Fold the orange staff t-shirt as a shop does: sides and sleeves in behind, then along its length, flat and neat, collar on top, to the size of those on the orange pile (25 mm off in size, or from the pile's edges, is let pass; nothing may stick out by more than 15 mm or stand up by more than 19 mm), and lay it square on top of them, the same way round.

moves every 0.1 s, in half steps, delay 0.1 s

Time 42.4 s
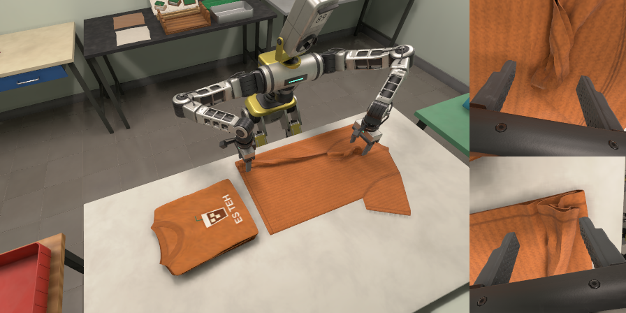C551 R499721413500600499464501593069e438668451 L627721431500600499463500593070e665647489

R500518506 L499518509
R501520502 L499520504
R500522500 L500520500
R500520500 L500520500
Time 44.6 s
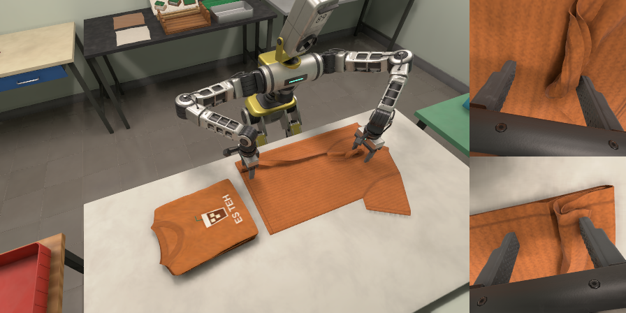C551 R503726406500600500464500593069e442664445 L630726424500600500463500593070e664650485

R507498483 L507498483
R506500485 L506498487
R505500490 L505500490
R502500495 L504500492
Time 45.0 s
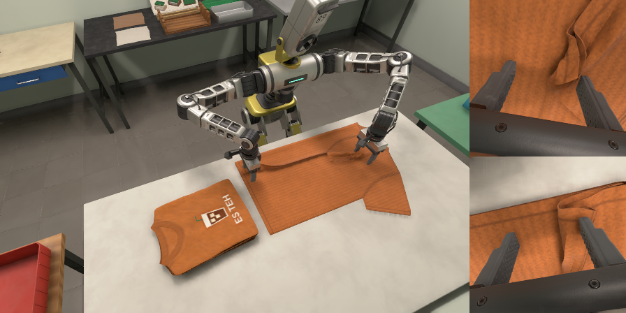C551 R504725402500600500464500593069e444663442 L631725421500600500463500593070e663651483

hold
L500500500
hold
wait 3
R499498504 L497502499
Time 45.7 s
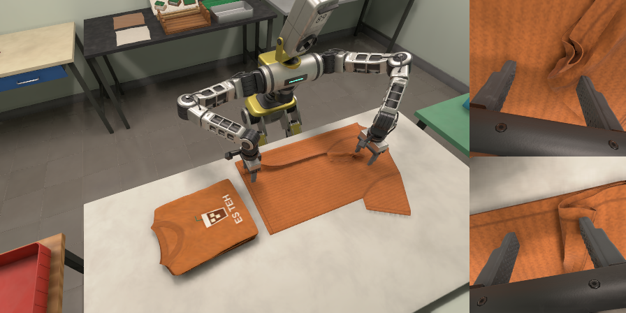C551 R504725402500600500464500593069e444663442 L631725421500600500463500593070e663651483

R501496510 L497506499
R503496514 L497508497
R501498516 L496508495
R500500517 L496506495
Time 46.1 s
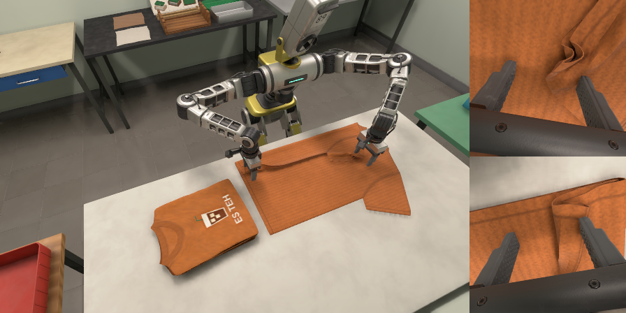C551 R504725405500600499464501593069e444663443 L631727420500600500463500593070e662652482

R501502516 L496506495
R503510516 L497506492
R502516512 L499506490
R501518504 L500504487
